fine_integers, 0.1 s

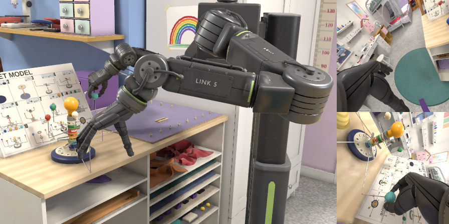R 536 -210 168, 33 -36 -87, 72 69 -2, 15, tips 12 20 104, 13 58 106, 5 37 53, -9 36 47, -18 35 43. L 287 471 216, 0 0 -100, -99 -17 0, 81, tips 13 10 103, 18 -89 104, 3 -90 105, -11 -90 102, -24 -88 86. Base. Camera 57 1223 525, 13 -95 -27, -99 -14 2
53564,-20956,16777,10434,24504,-2920,1461,1239,2044,10432,1268,5790,10567,538,3741,5274,-867,3637,4682,-1845,3475,4254,28706,47077,21635,-24021,20191,-8,8060,1267,1034,10331,1773,-8906,10425,333,-8956,10524,-1054,-9009,10211,-2367,-8789,8573,0,0,0

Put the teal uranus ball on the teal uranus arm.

53566,-20959,16773,10435,24504,-2920,1685,1243,1904,10432,1262,5992,10566,538,3693,5471,-872,3598,4827,-1831,3424,4401,28690,47082,21637,-24014,20185,-14,8060,1267,1034,10331,1773,-8906,10425,333,-8956,10524,-1054,-9009,10211,-2367,-8789,8573,0,4,2
